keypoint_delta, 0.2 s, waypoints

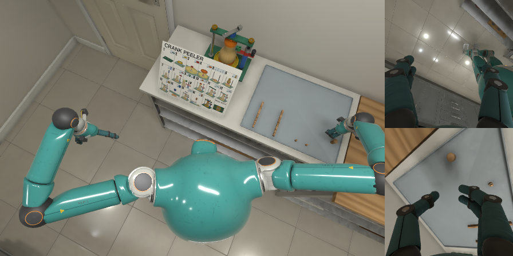R 712 1003 313, 20 97 17, -74 26 -62, 37, tips 0 -28 146, 12 26 146, -12 27 147. L -395 855 225, 0 100 0, 100 0 9, 126, tips 0 75 145, 12 -74 147, -12 -74 147. Base. Camera 1131, 0 95 30, 100 0 0

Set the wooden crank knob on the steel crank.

R533516493491510480474499484t500500500i500500500m500500500 L500500500
